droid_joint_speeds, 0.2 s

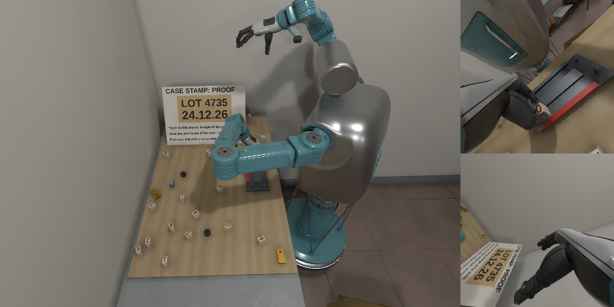R joints 149 3 -70 80 -99 93 -139, 444 66 523, 44 -12 -89, 76 58 30, 96, tips 15 -12 123, 21 106 124, 4 106 125. L joints 105 53 -103 122 114 -74 -81, 358 188 59, 13 9 -99, 79 59 16, 10, tips 15 -30 124, 16 -65 126, 7 -44 66. Torso joints 217. Base. Camera -33 900 925, 41 -57 -72, -82 -57 -1

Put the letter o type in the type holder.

[0.00, 0.00, 0.00, 0.00, 0.00, 0.00, 0.00, 0.00, 0.000, 0.000, 0.000, 0.000, 0.000, 0.000, 0.000, 0.000, 0.000, -0.02, -0.04, 0.01, -0.03, 0.04, 0.00, 0.00, 1.00, 0.000, 0.000, 0.000, 0.000, 0.000, 0.000, 0.000, 0.000, 0.000, 0.000, 0.000, 0.000, 0.00]
